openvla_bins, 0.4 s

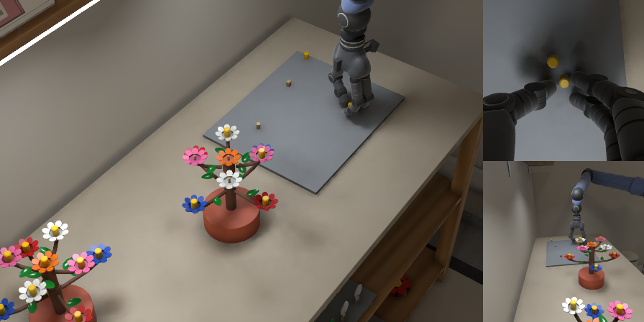R 271 -149 2047, 4 72 69, 54 57 -62, 17, tips 0 -21 177, 15 19 178, -15 19 178. Base. Camera 1390, -3 -70 -71

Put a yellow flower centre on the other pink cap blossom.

128 128 128 128 128 128 7 128 134 128 128 122 128 128 123 128 128 128 128
